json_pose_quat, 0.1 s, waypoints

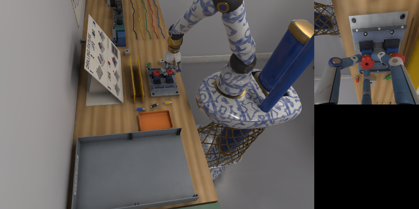R 328 -178 82, 0 1 -100, 82 -57 -1, 29, tips 0 -21 145, 21 9 146, -20 12 145. Base. Camera 608 651 910, -16 -59 -79, -98 17 7
{"arm": {"position": [0.328, -0.178, 0.082], "rotation": [0.004, -0.887, -0.462, 0.000], "gripper": 0.029, "thumb": [0.000, -0.021, 0.145], "index": [0.021, 0.009, 0.146], "middle": [-0.020, 0.012, 0.145]}, "base": [0.000, 0.000, 0.000]}

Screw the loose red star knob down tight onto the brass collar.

{"arm": {"position": [0.329, -0.180, 0.082], "rotation": [0.001, -0.992, -0.129, 0.000], "gripper": 0.015, "thumb": [0.000, -0.003, 0.136], "index": [-0.008, 0.000, 0.130], "middle": [0.004, -0.003, 0.130]}}
